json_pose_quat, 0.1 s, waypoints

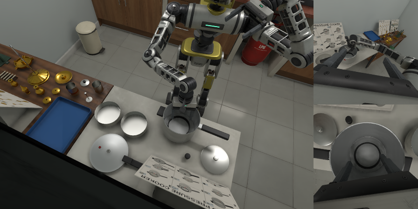R 570 -67 137, 28 5 -96, 16 -99 0, 84. L 286 72 498, 54 -72 -43, -80 -61 3, 110. Base. Camera 989 -122 941, -50 -10 -86, -22 98 2
{"right": {"position": [0.570, -0.067, 0.137], "rotation": [0.012, -0.987, -0.078, -0.143], "gripper": 0.084}, "left": {"position": [0.286, 0.072, 0.498], "rotation": [0.248, 0.762, -0.369, 0.471], "gripper": 0.110}, "base": [0.000, 0.000, 0.000]}

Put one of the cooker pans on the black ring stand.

{"right": {"position": [0.570, -0.069, 0.165], "rotation": [0.011, -0.987, -0.080, -0.139], "gripper": 0.086}}
